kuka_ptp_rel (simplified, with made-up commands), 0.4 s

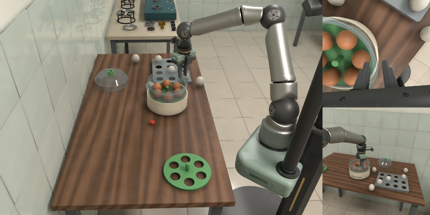R joints 46 32 70 99 -32 71 46, 526 31 143, 1 -1 -100, -26 -96 1, 22. Torso joints 405. Base. Camera -155 1086 872, 49 -64 -60, -79 -61 0

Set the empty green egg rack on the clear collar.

PTP_REL {A1 0.56, A2 -4.25, A3 2.70, A4 -0.59, A5 4.15, A6 2.73, A7 0.24}
GRIP(41.3)
